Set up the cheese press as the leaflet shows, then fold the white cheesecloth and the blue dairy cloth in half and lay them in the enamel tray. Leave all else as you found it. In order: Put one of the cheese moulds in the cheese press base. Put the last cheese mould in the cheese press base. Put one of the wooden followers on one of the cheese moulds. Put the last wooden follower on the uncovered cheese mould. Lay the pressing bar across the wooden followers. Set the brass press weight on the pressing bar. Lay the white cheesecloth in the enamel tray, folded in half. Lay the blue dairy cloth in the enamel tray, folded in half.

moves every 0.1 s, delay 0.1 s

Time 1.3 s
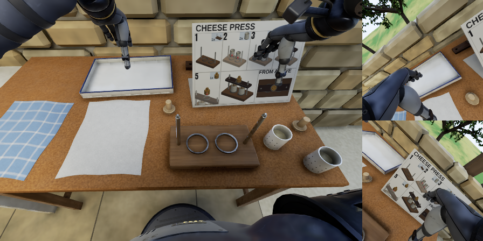C554 R560565341500600500481500598096t515488623i521606624m504606625r487607622l472604602e625512263 L461562354500600500519500402096t515512623i521394624m504394625r487393622l472396602e398540292

hold
R500499500 L500499500
R500495500e500496500 L500495500e500496500
R500491500e500490500 L500491500e500491500
R500487500e500486500 L500487499e500486500
R500483499e500483500 L500483499e500483500
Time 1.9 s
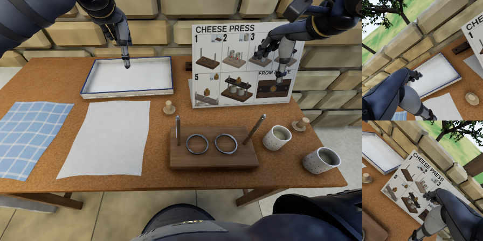C554 R560564341500600500481500598096t515488623i521606624m504606625r487607622l472604602e625512262 L461561354500600500519500402096t515512623i521394624m504394625r487393622l472396602e398539292

R500479499e500480500 L500479500e500480500
R500476500e500478500 L500476500e500477500
R500474500e499477499 L500474500e501476500
R500477500e499478499 L500477500e500478500
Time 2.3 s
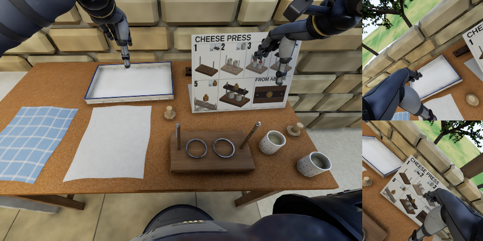C554 R560564341500600500481500598096t515488623i521606624m504606625r487607622l472604602e625511262 L461561354500600500519500402096t515512623i521394624m504394625r487393622l472396602e398538292

R500480500e500480500 L499480500e500480500
R500480500e500480501 L499480500e500481500
R499479500e500480500 L500480500e500480500
R500481500e500481500 L500481500e500481500
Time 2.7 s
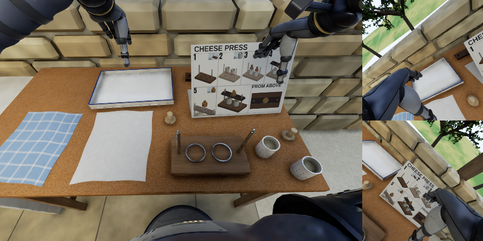C554 R560563341500600500481500598096t515488623i521606624m504606625r487607622l472604602e625512262 L461560354500600500519500402096t515512623i521394624m504394625r487393622l472396602e398539292

R500480499e500481500 L500480500e500480500
R500480499e500480500 L500480499e500480500
R500480500e500479500 L500479499e500480500
R500480500e500480500 L500480500e500480500
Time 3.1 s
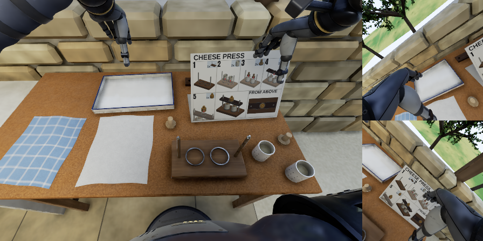C554 R560563341500600500481500598096t515488623i521606624m504606625r487607622l472604602e625512262 L461560354500600500519500402096t515512623i521394624m504394625r487393622l472396602e398539292

R500481500e500481500 L500481500e500480500
R500482500e500481500 L500482500e500481500
R500480500e500480500 L500480500e500481500
R500478500e500480500 L500479500e500480500
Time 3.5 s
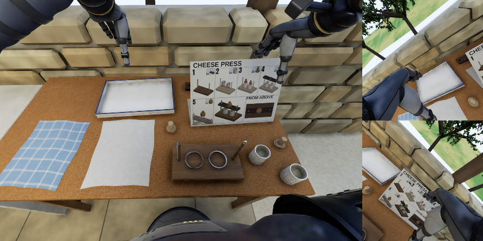C554 R560563341500600500481500598096t515488623i521606624m504606625r487607622l472604602e625512262 L461560354500600500519500402096t515512623i521394624m504394625r487393622l472396602e398539292

R500480500e500480500 L500480500e500480500
R500481500e500480500 L500481500e500480500
R500480500e500480500 L500481500e500481500
R499480500e500481500 L500480500e500481500
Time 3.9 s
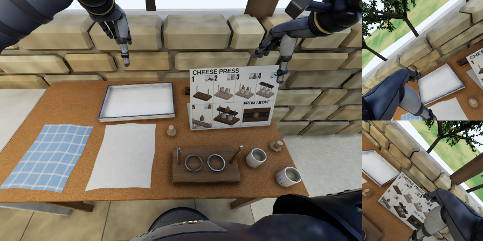C554 R560563341500600500481500598096t515488623i521606624m504606625r487607622l472604602e625510262 L461560354500600500519500402096t515512623i521394624m504394625r487393622l472396602e399538293

R499482499e500482500 L500481499e500481500
R500483499e501482500 L499482499e499482500
R500481500e501480500 L499481500e499481500
R500479500e500479500 L500480500e500479500
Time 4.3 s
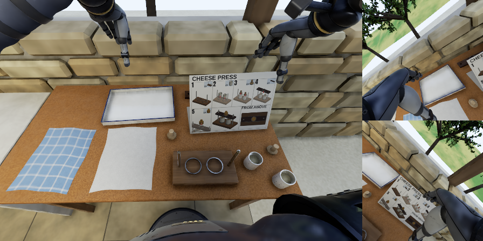C554 R560563341500600500481500598096t515488623i521606624m504606625r487607622l472604602e625512262 L461560354500600500519500402096t515512623i521394624m504394625r487393622l472396602e398539292

R500479500e500480500 L500480500e500479500
R500482500e500481500 L500481500e500481500
R500486500e501482501 L500485500e499483500
R500490500e501486501 L500490500e499488500
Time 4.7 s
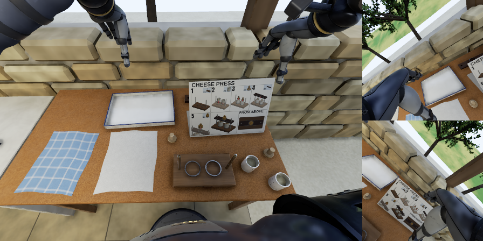C554 R560563341500600500481500598096t515488623i521606624m504606625r487607622l472604602e625512262 L461560354500600500519500402096t515512623i521394624m504394625r487393622l472396602e398539292

R500494500 L500495500e498494499
hold
hold
hold
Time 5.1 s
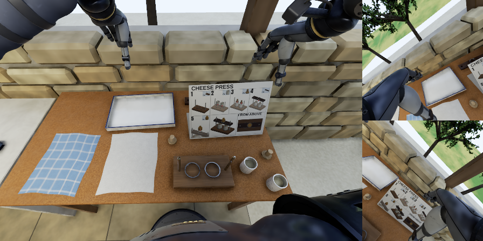C554 R560565341500600500481500598096t515488623i521606624m504606625r487607622l472604602e625512263 L461562354500600500519500402096t515512623i521394624m504394625r487393622l472396602e398540292

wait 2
B496500493
B487500478
B478501462
R504498493 L504497494 B470501448
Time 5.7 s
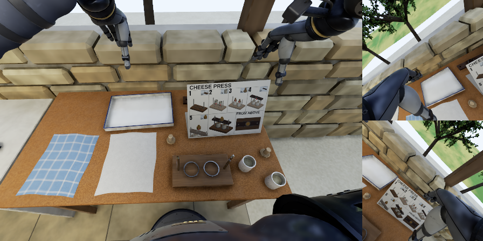C554 R560565341500600500481500598096t515488623i521606624m504606625r487607622l472604602e626512259 L461562354500600500519500402096t515512623i521394624m504394625r487393622l472396602e400539291

R506498492 L506496493 B464502439
B461502433
L501498498 B460503432
B462502435
